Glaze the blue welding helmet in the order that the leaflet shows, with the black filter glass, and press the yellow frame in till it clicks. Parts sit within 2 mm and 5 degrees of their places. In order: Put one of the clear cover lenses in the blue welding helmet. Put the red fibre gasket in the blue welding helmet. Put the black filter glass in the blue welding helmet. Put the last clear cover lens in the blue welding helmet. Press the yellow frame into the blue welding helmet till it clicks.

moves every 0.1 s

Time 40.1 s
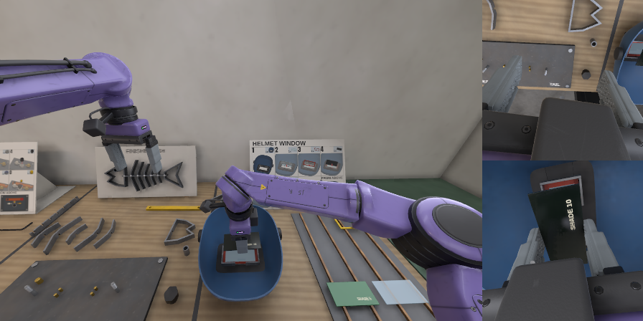C528 R501612329506599508503508400050e576554292 L431557345500600500599500489094e422515263

R496545500
R499530500501500500500
R500516501
hold
R500503500
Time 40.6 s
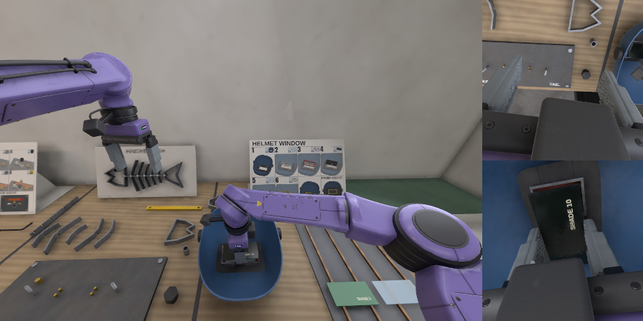C528 R500622329506599509503509400050e575560295 L431557345500600500599500489094e422515263

hold
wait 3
R500501500
R500503500500500501500
R500504500
R500504499
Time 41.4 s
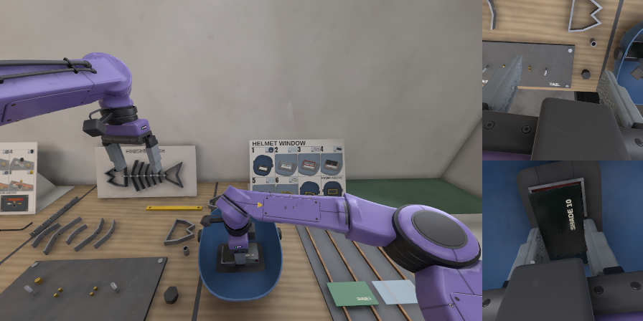C528 R500623329505599509503509400050e575560295 L431557345500600500599500489094e422515263

hold
R499502498
R499502498497500500500
R499503499495500500500
R499504500493500501500
